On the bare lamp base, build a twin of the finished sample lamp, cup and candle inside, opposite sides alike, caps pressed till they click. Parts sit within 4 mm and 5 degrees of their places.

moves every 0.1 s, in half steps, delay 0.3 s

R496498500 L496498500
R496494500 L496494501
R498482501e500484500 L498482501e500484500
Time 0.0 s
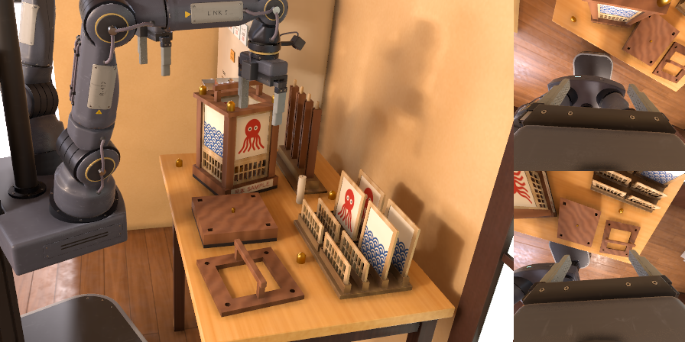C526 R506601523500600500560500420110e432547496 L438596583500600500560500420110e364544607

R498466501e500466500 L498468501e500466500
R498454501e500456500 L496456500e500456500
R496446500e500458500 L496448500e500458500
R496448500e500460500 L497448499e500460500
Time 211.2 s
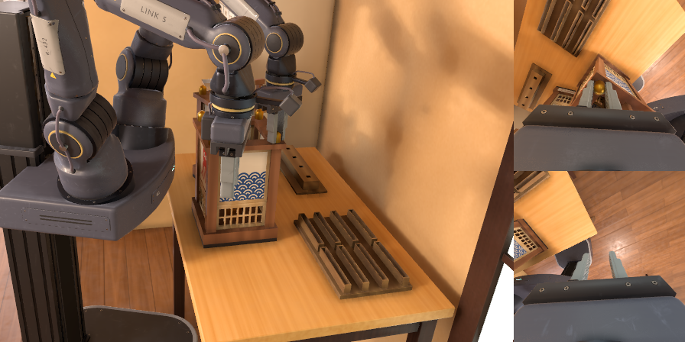C526 R493601435500600500489500401036e421520459 L517620535501600500430500428020e461522575

L499496503500500500516
L499500503
L499502503
L498502501
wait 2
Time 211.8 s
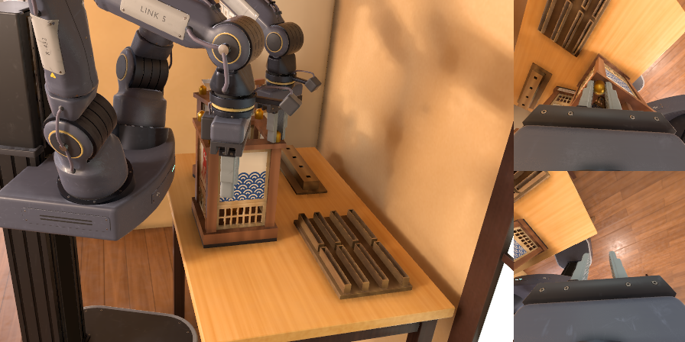C526 R493601435500600500489500401036e421520459 L517620535501600500430500428025e461522575

L497496503
L497484503
L499468503
L500456504
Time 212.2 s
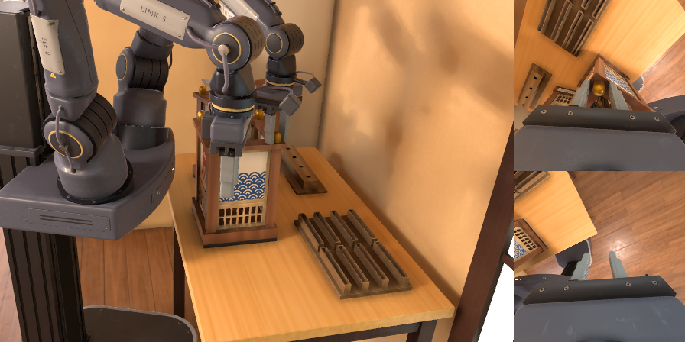C526 R493601435500600500489500401036e421520459 L517621535501600500430500428036e461522575

L498452511
L494454543
L494458575
L495460596
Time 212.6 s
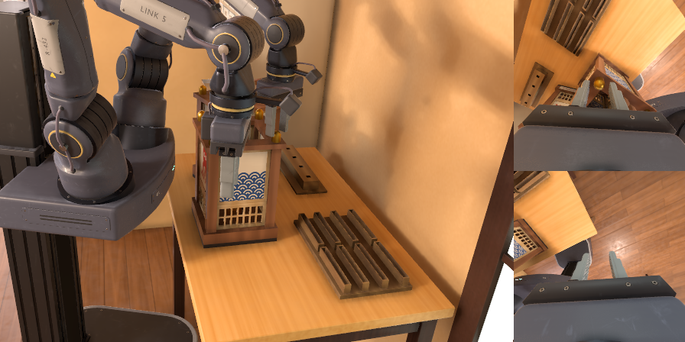C526 R493601435500600500489500401036e421520459 L517614535501600500430501428036e460521577

L495460600
L495462600
L493462596
L493468586
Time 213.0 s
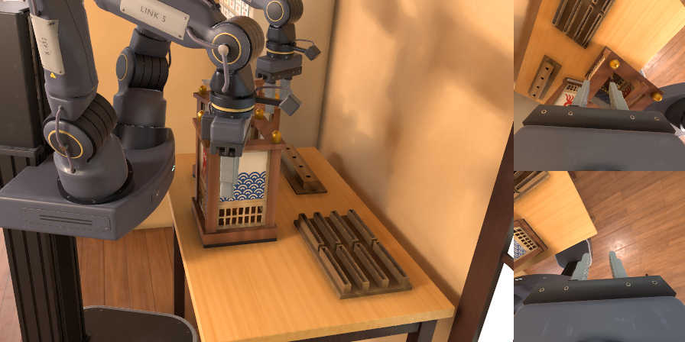C526 R492601435500600500489500401036e421520459 L517605549501600500430500428036e454518588

L495474572
L497482550
L497488533
L497492516
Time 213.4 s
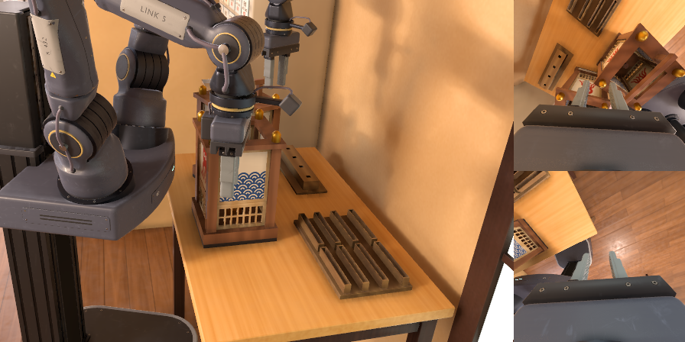C526 R492601435500600500489500401036e421520459 L516597570501600499430500428036e447517602

hold
hold
hold
hold
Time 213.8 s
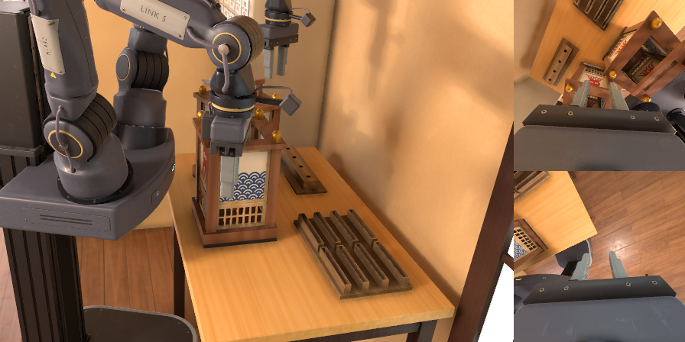C526 R493601435500600500489500401036e421520459 L516594578501600500430500428036e444517606

hold
hold
hold
hold
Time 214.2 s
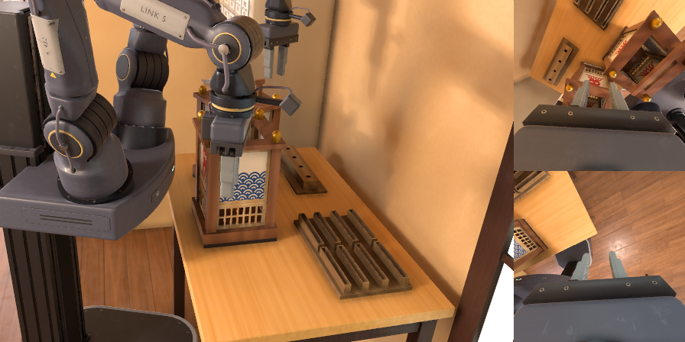C526 R493601435500600500489500401036e421520459 L516594578501600500430500428036e444517606

hold
hold
hold
hold
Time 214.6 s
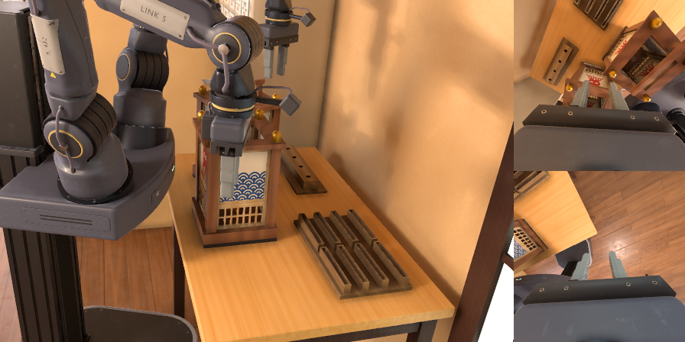C526 R493601435500600500489500401036e421520459 L516594577501600500430500428036e444517606

done
